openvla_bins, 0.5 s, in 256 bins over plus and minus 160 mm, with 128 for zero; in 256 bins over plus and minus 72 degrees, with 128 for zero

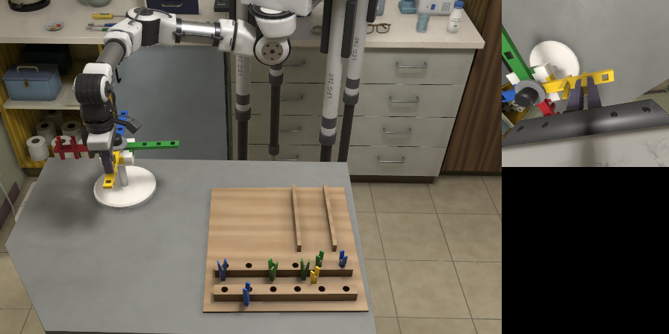R -347 -1 1328, 0 76 65, 6 64 -76, 8. Base. Camera 1030, 0 -76 -64

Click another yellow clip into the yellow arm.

129 129 129 127 128 128 53 128 128 128
